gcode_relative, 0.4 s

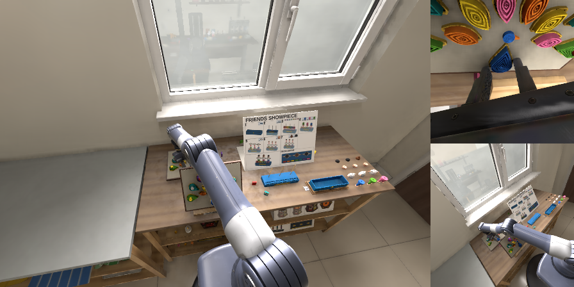R 587 177 34, -45 -22 -87, 42 -91 1, 37. Base. Camera 22 140 785, 69 -12 -71, -17 -98 0

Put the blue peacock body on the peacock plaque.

G91 G1 X0.5 Y-7.4 Z20.7 A0.7 B-1.0 C0.0 S36.6
